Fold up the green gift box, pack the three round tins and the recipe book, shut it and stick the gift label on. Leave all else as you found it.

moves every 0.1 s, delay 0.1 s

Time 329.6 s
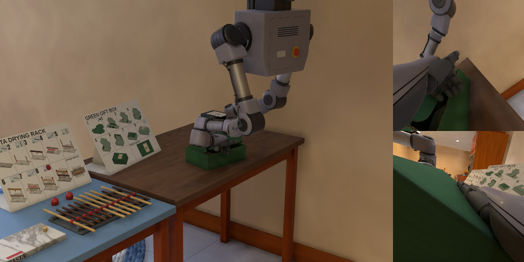C517 R529721894491576435416460465030t558603574i530643597m505654602r480642600l456622585e596655882 L537715858528586542442550435000t555396574i521445625m505445626r489445622l471448609e557653771

R509512494501500498500t496501501i500500499 Ll499494500
R510513493501500499500 L500497500501501501500l498492501
R511514492501500499500i500499500r501495506 Ll498489503
R511516492502500499500t498500501i500499501r501495505 L501496500l498491502
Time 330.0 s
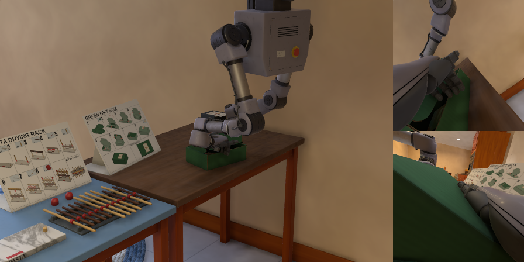C517 R530722894491577436416460464030t554604574i530644596m505654601r480643599l456622585e596655881 L536715858529586541442550436000t555396574i521445625m505445626r489445622l471447607e557653771

R511518492503500499500t500500501i500500501r501496504 Ll498491502
R502500498500500500500i500501500m500499501 L502500499500500500500l498490502
R502500498i500499502r501496504 Ll498491502
Rt500499501
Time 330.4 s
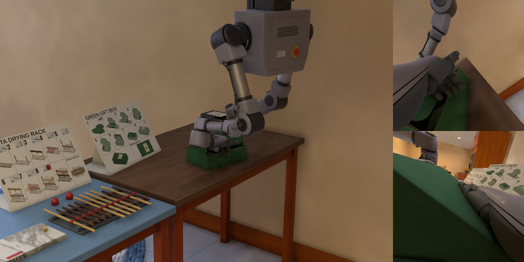C517 R531722894491578438415461464030t554605574i530645595m505654601r480643599l456622585e597655880 L537716857529587540442550435000t555396574i521445625m505445626r489445622l470445608e557653771

Rr500497504 Ll500500501
Rr500498503 Ll501505500
Rt502499500 Ll501505500
Rt501500500 Ll501507499
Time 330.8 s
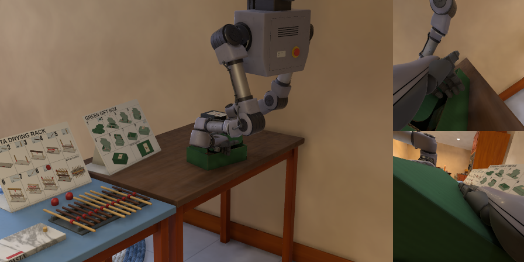C517 R530722894490577437416460464029t553604575i530643597m505653602r480643600l456622585e597655881 L537715857529587541442550436000t555396574i521445625m505445626r489445622l469441610e557653771

Ll501507499
Ll501506498
Rt501500500r500498502 Ll500502499
Ll499495500
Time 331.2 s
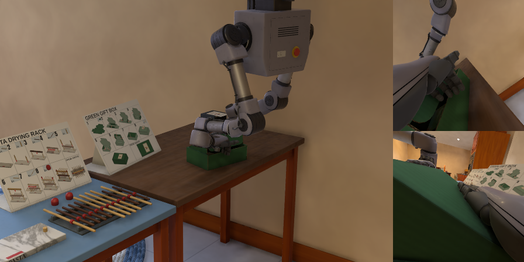C517 R531722894490577437416460464030t555604575i530643597m505653602r480643599l456622585e597655881 L537715857529587541442550436000t555396574i521445625m505445626r489445622l471449609e557653771

Rt502500499 Ll499495500
R501502499t502500499r500498501 Ll499494501
R501504499501500500500r500499501 L501499500l498491502
R501506499502500501500t502499500r500499501 L501498499500501500500l498489502
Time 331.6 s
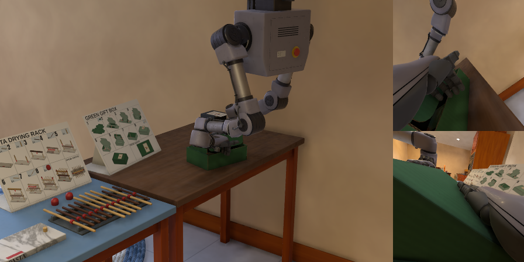C517 R531722894490577437416460464030t556604574i530643597m505653602r480644599l456622585e597655881 L537715857529587541442550436000t555396574i521445625m505445626r489445622l471447608e557653771

R502507498503500501500 L502498499l498490502
R503507498503501501500t500499500i500501499 Ll499495501
R503507498503501500500t499500500r500498502 L501499500l501502501
Ri500499500 L501499500l501505500
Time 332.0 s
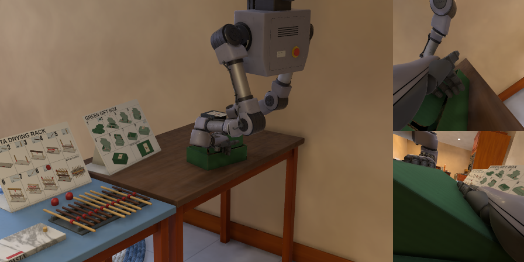C517 R530723894488579439416459464031t557604574i530644597m505654601r480645597l456622585e598655880 L537715856529587541441550436000t555396574i521445625m505445626r489445622l469438610e557652770

R503505498501500500500i500499501 Ll501505500
hold
Rt500500501m500499502r501496504
Rr501496505
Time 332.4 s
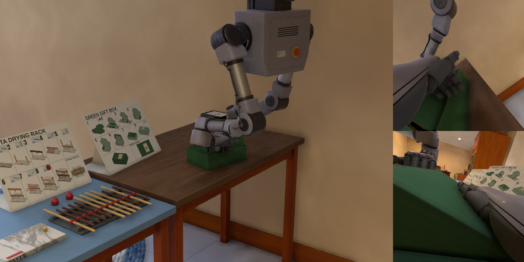C517 R531724894487579441417459463031t555604574i530644597m505654601r480646596l456622585e598656880 L538715856529587541441550436000t555396574i521445625m505445626r489445622l470443610e558652770

L500499500500500499500
R502504499501500499500m500500501 L501500499
R503504499502500500500t500500499r501495506 L502500498499500499500
R503505498m500498502 L502501497499500499500
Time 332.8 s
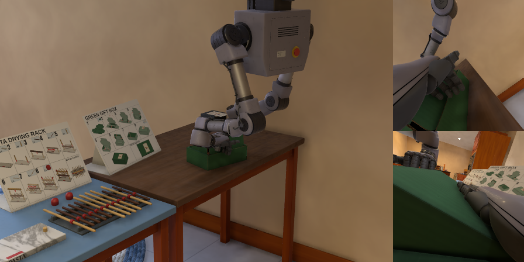C517 R531724894487580441417459463031t556603575i530644597m505655601r480646596l456622585e598656880 L538715856530586541441550436000t555396574i521445625m505445626r489445622l470444610e557652770

R503505498502500501500t500500499r501494506 L502501498l500501500
R503506498503500501500 L502501498l500502500
R504507497504500501500t501500500m500498502r501494506 L503501497l501503500
R504507497505500502500t502499501m500499500 L503501496l501503500
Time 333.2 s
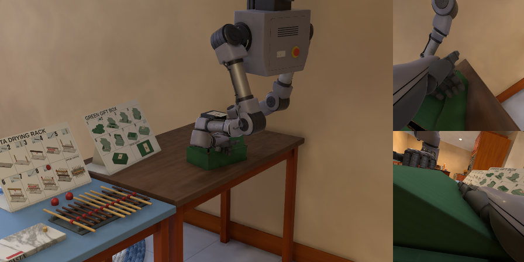C517 R530725894484581444418458462030t556604574i530644597m505654602r480645596l456622585e599656879 L539715856530587540442550436000t555396574i521445625m505445626r489445622l470445610e558652770

R505507497506499502500m500498501r501494507 L504501496499500499500
R505508497506499502500t499500501m500498501r501494507 L503500496
R504508497506499502500t498501500m500499499 L503499496499500498500
R504508497506499502500m500499499 L503498496498500498500
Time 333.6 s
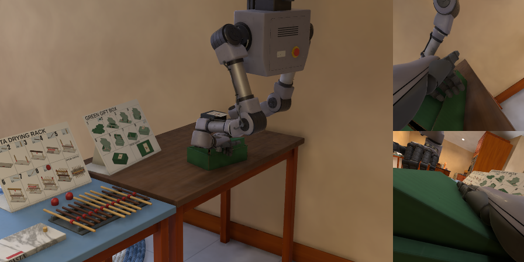C517 R531726894480584449420456459031t557603575i530644597m505653603r480645597l456622585e601657876 L540715854531587539442550435000t555396574i521445625m505445626r489445622l471448610e558652769

R503507497505499501500t498501500m500500498
Rt499500500m500501497
Rt501500500m500502496
Rm500502495r501493508 L501500499
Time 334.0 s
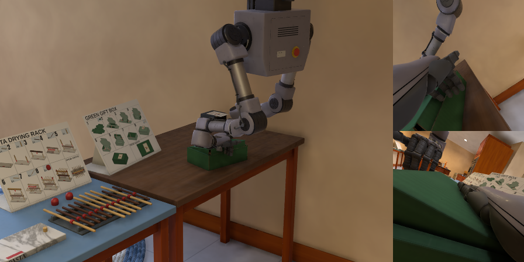C517 R531727894476585454422455457030t555604575i530644597m505653602r480645597l456622585e602657875 L540715854532587538443550435000t555396574i521445625m505445626r489445622l471448610e559651769

Rt501500500m500503494
Rm500503494r501492508
Rm500499501
Rm500498504 L500500500
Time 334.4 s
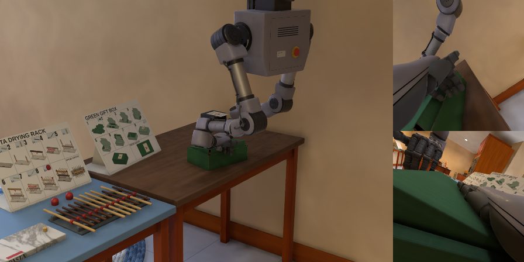C517 R531727894477586454422455457032t556604574i530644597m505656597r480646596l456622585e602657875 L540715854532587538443550435000t555396574i521445625m505445626r489445622l471448610e559651769

Rt501500500r501491509
Rm500498503 L500500499
hold
Rt498500500r501491510
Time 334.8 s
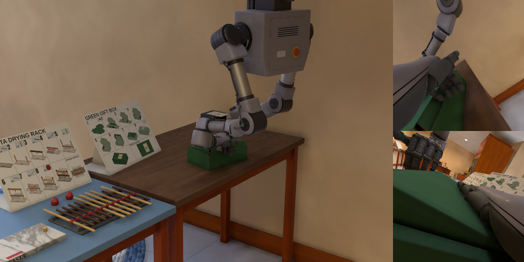C517 R531727894477586454422455457031t557603574i530644597m505654601r480646596l456622585e602657875 L540715854532587538443550435000t555396574i521445625m505445626r489445622l471448610e559651769

Rt499500500 L502498498499500499500
Rm500499501r501491510 L506491494498500497500
Rt499500500r501490510 L509485491497500496500
Rt501500500 L506481493
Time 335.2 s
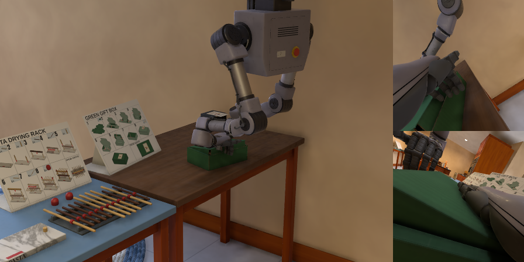C517 R531727894476586454422455457030t555604574i530644597m505654601r480646597l456622585e602657875 L541713853534587537444550434000t555396574i521445625m505445626r489445622l471448610e559651768

Rm500499502 L499480501
L488480512499501499500
Rt499500500 L479481520500502499500
R503504498m500499501r501490510 L475485524500502500500
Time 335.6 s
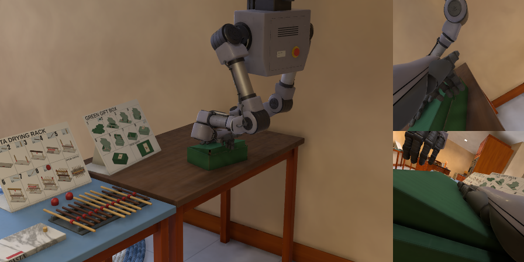C517 R531727894476585454422455457030t556604574i530644597m505654602r480645597l456622585e602657875 L541705853536587535445550433000t555396574i521445625m505445626r489445622l471448610e560650768

L477493522500502500500
Rt499501500 L482506520
R503502498 L487516514
R503495498 L494521507
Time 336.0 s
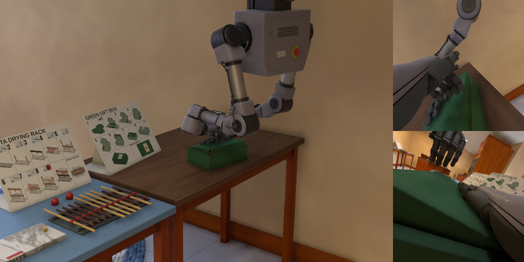C517 R531727894476585454422455457030t555604574i530644597m505654602r480645597l456622585e602657875 L531702863537586534443550435000t555396574i521445625m505445626r489445622l471448610e551655776

R503489498t501500500r501490510 L499521501
R502487498 L501519499
R501489499r501494506 L501517500m500500499
R500493500501500500500t501500500m500500499r500503497 L500514500
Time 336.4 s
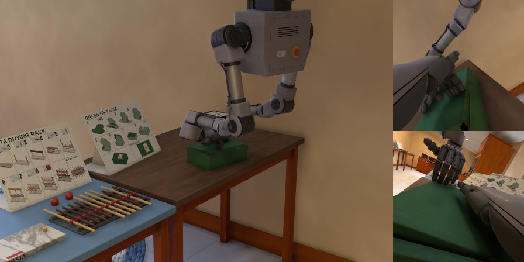C517 R532723893478586454421456456030t556604574i530644597m505653603r481636606l456622585e603658872 L529710864537586534443550435000t555396574i521445625m505446625r489445622l471448610e547657779

R500497500501500501500r499507493 L500509500
R501500499501499501500 L500505500m500501500
R502500499502499501500r499506493 L500500500m500502501
R504500500503499502500 L500489500m500504501
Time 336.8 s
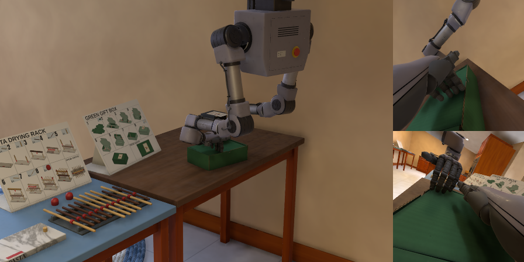C517 R532722893477586455422456455030t557604574i530644597m505653602r480641601l456622585e604658871 L529714864537586534443550435000t555396574i521445625m505445624r489445622l471448610e546657779

R507494501503499503500t499500500 L499478497m500505501
R513477507504500504500 L494470489m500501500
R522462513505500504500 L489471481m500498500
R531458517505500503500 L484475478
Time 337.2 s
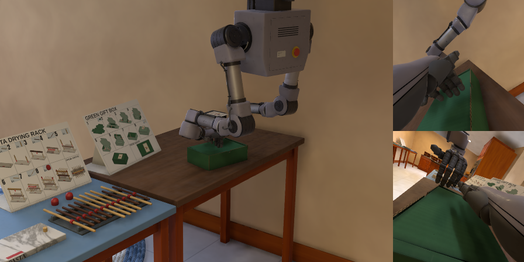C517 R535718895474588459424455452030t556604574i530643597m505653602r480644597l456622585e608659868 L528706863537587534443550434000t555396574i521445625m505449626r489445622l471448610e547656776

R537460519504500503500 L481480479
R539465518502500502500 L479485482
R534473513501499501500 L483490486
R520485507 L490494492
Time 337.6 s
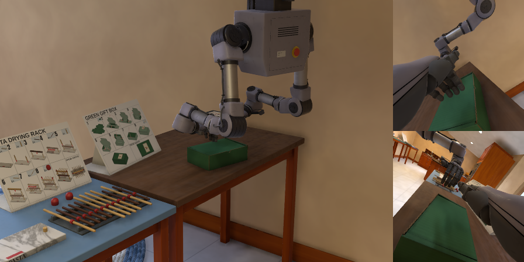C517 R548702902470589465426456450030t555604574i530643597m505653602r480644597l456622585e626659870 L521697854537587534443550434000t555396574i521445625m505446626r489445622l471448610e536653762

hold
L499500500
hold
hold
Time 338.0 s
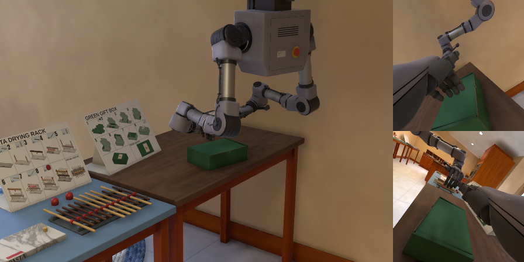C517 R553698904471589465426455449030t556604574i530643597m505653602r480644597l456622585e633658873 L519696852537586534443550434000t555396574i521445625m505446626r489445622l471448610e532652759

hold
R500500501 L499500501
hold
hold
hold
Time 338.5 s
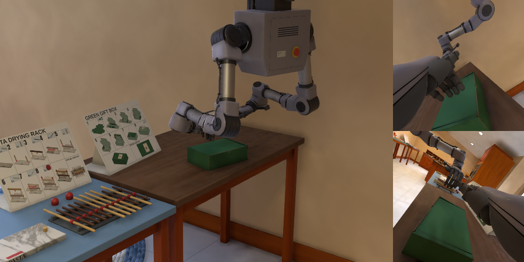C517 R553698904471589465426455449030t556604574i530643597m505653602r480644597l456622585e633658873 L518696852537586534443550435000t555396574i521445625m505446626r489445622l471448610e532652759

hold
Rt506497502i500497503m500499501
Rt521476515i499492509m500492509r501490509l501497503
Rt519446534i497478520m500476518r506440523l506474517
Rt493419546i496469523m500465520r509403497l514433510
Rt448408537i497475516m500468514r507411464l516423480
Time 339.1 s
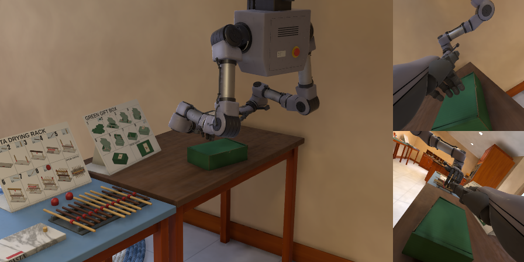C517 R553698904471589465426455449042t574584587i529635606m505644610r482628610l457616591e633658873 L518696852537586534443550435000t555396574i521445625m505446626r489445622l471448610e532652759

R499500500t446434519m500479507r503453448l511444458
Rt462463503i499493503m500487503r500489466
Rt487485497
Rt490493498m500496500l500499495 Li501493502m500490503r499491503l499494501
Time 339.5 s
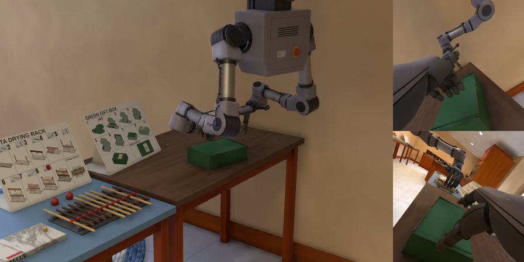C517 R553698904471589465426455449096t525495625i526607624m505611625r489540570l473538564e633658873 L518696852537586534443550435000t555396574i521445625m505446626r489445622l471448610e532652759

Li504455500m500440503r495444500l492462498
Rl500500499 Li508423482m500406480r492413477l486436481
Li508427474r493427473l487441475
Lm500459476r496465478l492465477
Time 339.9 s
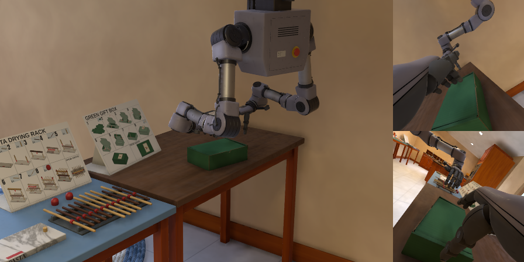C517 R553698904471589465426455449096t515488623i526606624m505606625r489540567l473537559e632658873 L518696852537586534443550435000t555396574i525405626m505392631r484394624l464414609e532652759

Li502484487m500489490r499492492l497488488
Li501495495m500494493r500496495
Li500497496l500499498
Li501496494
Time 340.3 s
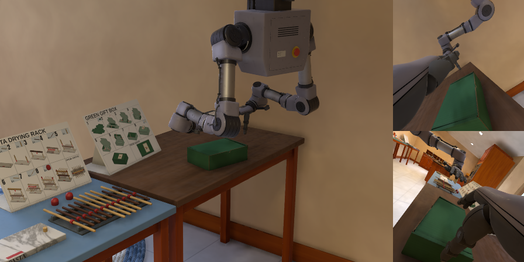C517 R553698904471589465426455449096t515488623i526606624m505606625r489540567l473538560e632658873 L518696852537586534443550435026t555396574i530360601m505350605r480358600l456379586e532652759

R500500501t500501500i500499500m500499500 Li500496496m500499499r500499499
R499494512500504502500t500504501i500496501m500496500 L500498500
R498486527500509505500t500507501i499493501m500492500 L500494500i500497497
R497479541500513507500t500509501i499491501m500490500 L500490501i500498498
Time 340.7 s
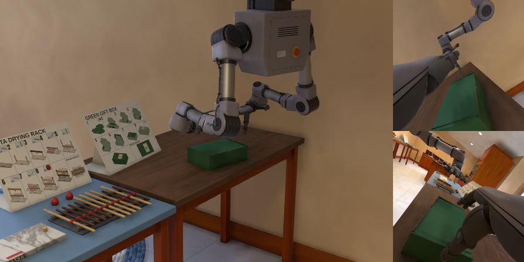C517 R553697905469589465426455451096t515489623i526604625m505605625r489540567l473538560e633658874 L518696852537586534443550435029t555396574i530357598m505347602r480355597l456378585e532652759

R495476548500516508500t500511500i499490500m500489500 L500488500i500501500
R494474551501517508500t500511500i499490500m500489500 L500487500i500501500
R494474550501517508500t500511500i499490500m500489500 L500487500
R494475550500517508500t500511500i499489500m500489500 L500487500
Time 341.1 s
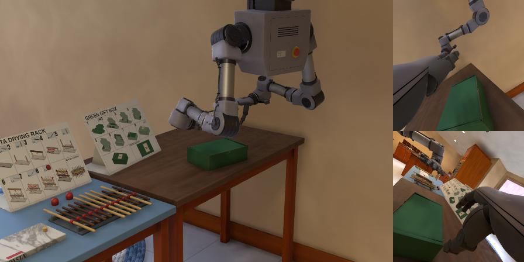C517 R550687924454585474422447466076t515502624i525592626m505592625r489540566l473538560e642653887 L518691852537586534443550434029t555396574i530357597m505347602r480355597l456378585e530651757

R494475550500517509500t500511500i499489500m500489500 L500488500
R494475549501517509500t500512500i499489500m500489500 L500488500
R494475549501517508500t500510500i499494500m500490500 L500488500
R494475550501517508500t500505500m500497500r500500499 L500487500
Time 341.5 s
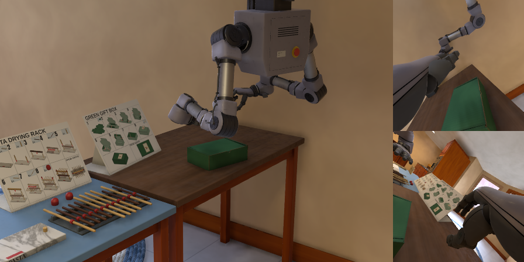C517 R547677945440579486423438484049t515515624i523578626m505579625r489540566l473538560e647648897 L518686852537587534443550434029t555396574i530357597m505347602r480356597l456378585e529650756

R493475550501517509500t500498500i500499500 L500487500
R493475550501518509500t500499500i500496500m500498500 L500487500
R493475549500518508500t500501500i500498500m500499500 L500488500
R493475549500517508500t501514498i499493499m500493499r500500499l500500498 L500488500
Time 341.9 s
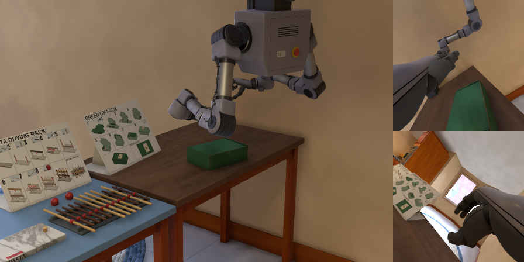C517 R544666967430571503429430502042t515518624i523574626m505575625r489540566l473538560e646645904 L518680852537587534443550434029t555396574i530357597m505347602r480355597l456378585e526649754

R493475550501517508500t500501500i500499500m500499500r500500501l500500501 L500487500
R492475550501517508500t500502500i500498500m500498500l500500501 L500487500
R492475550501518508500t499496501i500502500m500502500r500500501l500500501 L500487499
R492477546501517508500m500501500 L500488500
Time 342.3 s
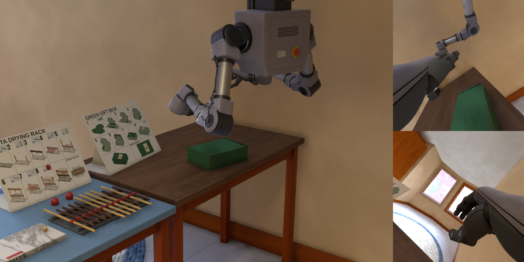C517 R541655987425563520440422517033t515523624i523571625m505571625r489540566l473538560e640643910 L518675852537587534443550434029t555396574i530357597m505347602r480355597l456378585e524648752

R493480539501514507500t500499500 L500490500
R496488525500509504500 L500494500
R498495511 L500498500
hold
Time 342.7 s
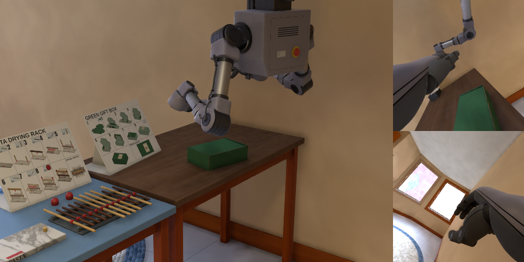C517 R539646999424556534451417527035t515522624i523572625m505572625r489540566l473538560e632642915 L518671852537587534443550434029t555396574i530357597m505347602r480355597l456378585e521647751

R500500500501501500500
hold
hold
hold
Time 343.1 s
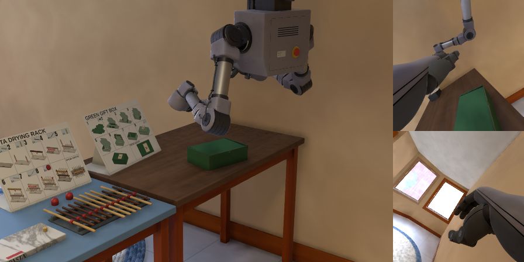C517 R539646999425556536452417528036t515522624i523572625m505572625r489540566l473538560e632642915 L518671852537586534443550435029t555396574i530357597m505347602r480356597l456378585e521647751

B506502495
B518505484
B534509471
R497498502 B547511460
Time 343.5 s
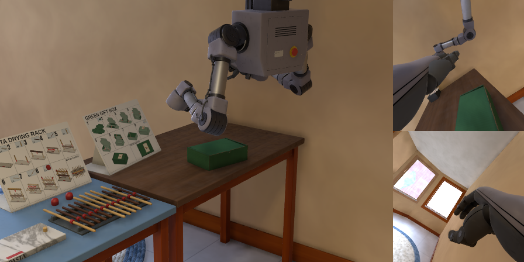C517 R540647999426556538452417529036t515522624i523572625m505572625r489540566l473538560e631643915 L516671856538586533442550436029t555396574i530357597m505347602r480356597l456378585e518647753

B555513453
B554513453
B548512458
B537509468
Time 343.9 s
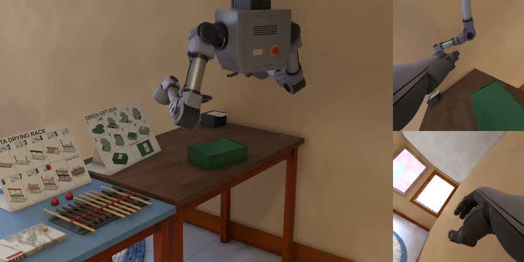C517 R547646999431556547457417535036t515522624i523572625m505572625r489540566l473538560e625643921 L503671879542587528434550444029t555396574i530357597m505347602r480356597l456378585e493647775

B520505482
hold
hold
hold
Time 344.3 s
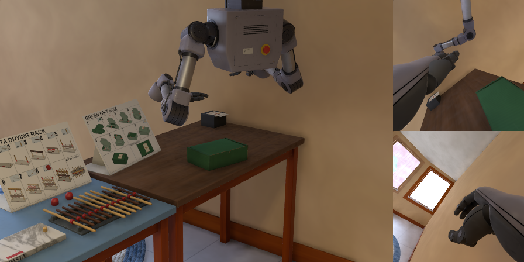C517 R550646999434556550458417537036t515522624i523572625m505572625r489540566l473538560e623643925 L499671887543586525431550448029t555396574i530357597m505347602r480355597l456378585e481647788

hold
hold
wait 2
R500503500e500503500 L500503500e500503500
R500509500e500509500 L500509500e500509500
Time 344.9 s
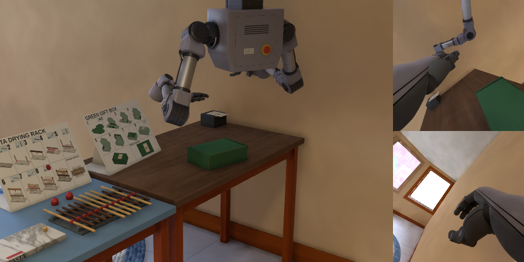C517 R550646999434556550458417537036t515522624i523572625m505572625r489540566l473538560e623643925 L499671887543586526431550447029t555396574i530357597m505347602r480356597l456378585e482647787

R500516500e500516500 L500516500e500516500
R500521500e500520500 L500521500e501520500
R500526500e500522500 L500526500e503523501
R500525500e500522500 L500525500e503523501
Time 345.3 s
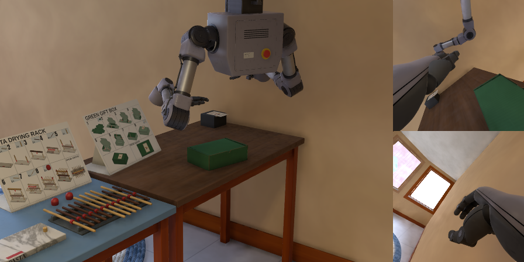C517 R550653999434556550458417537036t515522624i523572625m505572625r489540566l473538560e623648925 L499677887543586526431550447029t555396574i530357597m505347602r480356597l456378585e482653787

R500525500e500522500 L500525500e502523500
R500523500e500522500 L500523500e501522500
R500522500e500522500 L500522500e500522500
R500522500e500522500 L500521500e500522500
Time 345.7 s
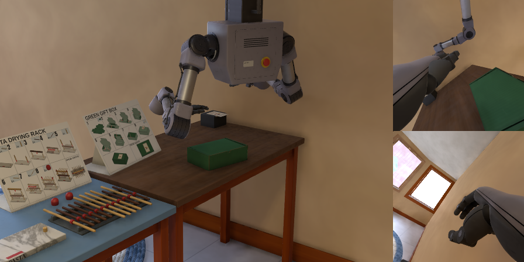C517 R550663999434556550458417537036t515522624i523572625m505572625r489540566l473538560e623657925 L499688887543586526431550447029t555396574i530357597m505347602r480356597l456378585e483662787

R500521500e500522500 L500520500e499521500
R500520500e500521500 L500520500e499521500
R500520500e500521500 L500521500e499521500
R500522500e500521500 L500522500e500522500
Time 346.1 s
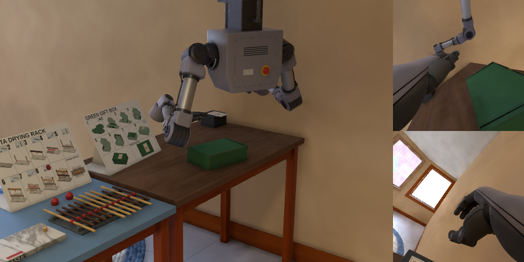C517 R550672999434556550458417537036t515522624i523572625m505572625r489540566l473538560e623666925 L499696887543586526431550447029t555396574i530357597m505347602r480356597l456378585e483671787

R500522500e500521500 L500521500e500521500
R500522500e500522500 L500521500e500522500
R500520500e500521500 L500520500e500521500
R500520500e500521500 L500521500e499521500
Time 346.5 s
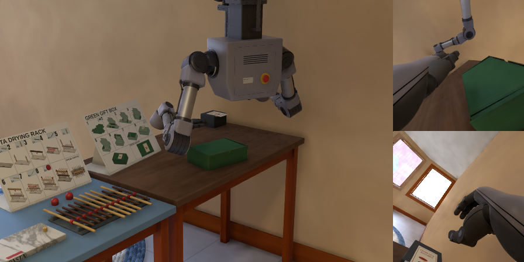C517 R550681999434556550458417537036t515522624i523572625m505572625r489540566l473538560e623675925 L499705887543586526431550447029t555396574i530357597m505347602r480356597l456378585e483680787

R500516500e501520500 L500516500e497520499
R500511500e501517500 L500510500e495515499
hold
R500500500 L500501500
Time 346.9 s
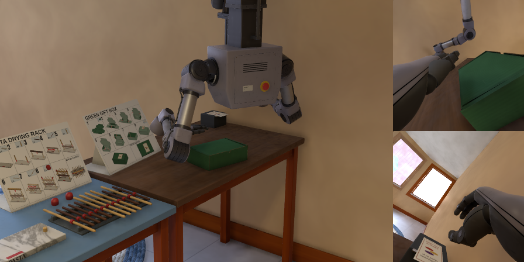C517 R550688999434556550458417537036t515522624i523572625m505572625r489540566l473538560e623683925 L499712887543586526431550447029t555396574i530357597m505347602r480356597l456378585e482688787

hold
hold
hold
R501522501
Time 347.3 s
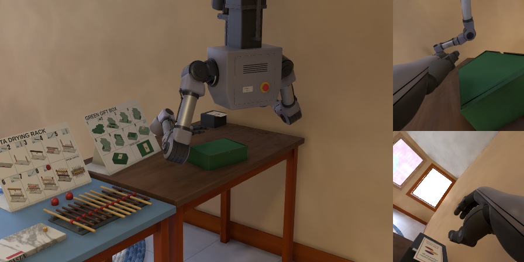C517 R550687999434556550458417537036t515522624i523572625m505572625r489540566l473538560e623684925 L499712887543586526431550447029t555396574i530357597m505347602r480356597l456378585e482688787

R502543502
R502550502500499501500
R500543503
R495533507500500500500
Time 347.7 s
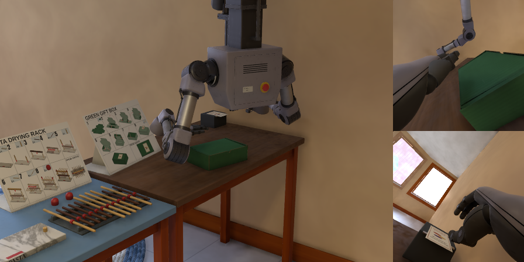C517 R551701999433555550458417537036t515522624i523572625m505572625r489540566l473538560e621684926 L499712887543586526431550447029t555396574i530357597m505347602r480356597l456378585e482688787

R490526510
R487515511
R487507511
R488501511
